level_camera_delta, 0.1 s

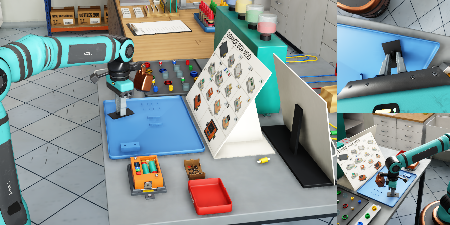R -160 736 1471, 0 100 0, -54 0 84, 15. Camera 756, 0 45 89, 100 -1 0

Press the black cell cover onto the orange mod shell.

R500500501500500500485
